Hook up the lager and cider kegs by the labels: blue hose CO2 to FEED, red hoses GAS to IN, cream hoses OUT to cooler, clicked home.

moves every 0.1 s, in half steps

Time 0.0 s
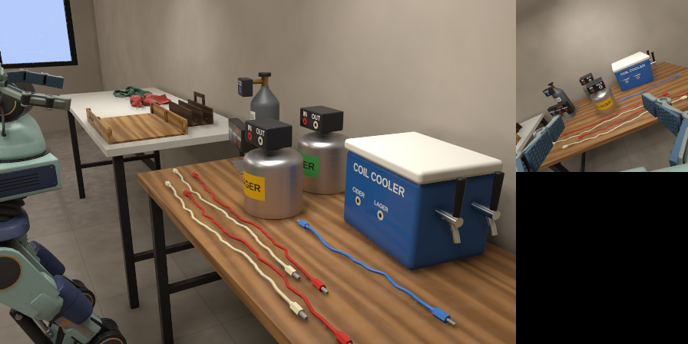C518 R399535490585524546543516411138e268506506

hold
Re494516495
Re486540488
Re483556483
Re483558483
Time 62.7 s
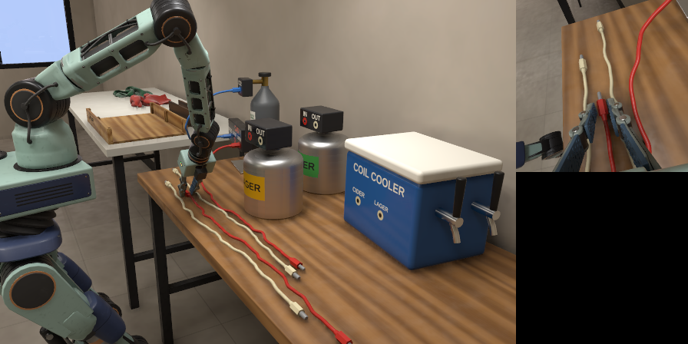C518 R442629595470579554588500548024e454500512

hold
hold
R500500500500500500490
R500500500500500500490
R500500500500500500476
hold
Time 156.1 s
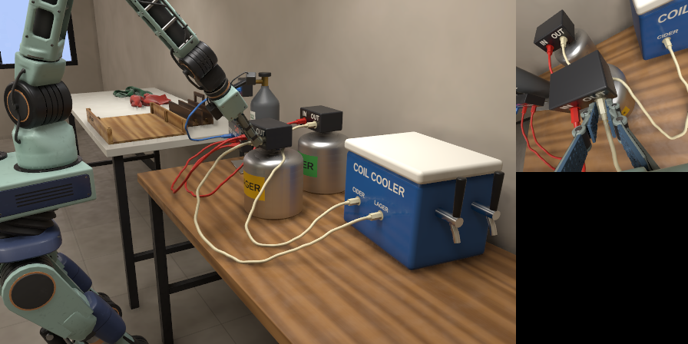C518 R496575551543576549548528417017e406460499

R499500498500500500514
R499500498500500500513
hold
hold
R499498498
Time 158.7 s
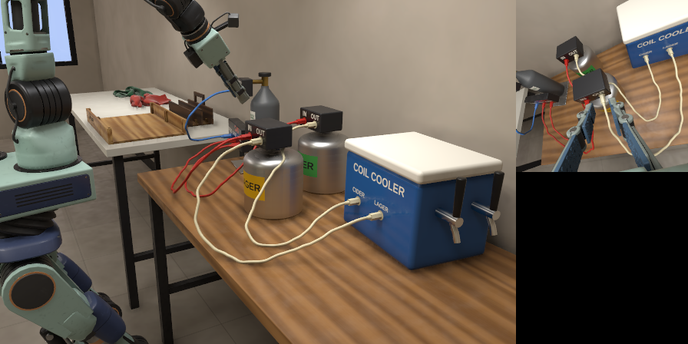C518 R487542533543576549548527417030e378453512

done
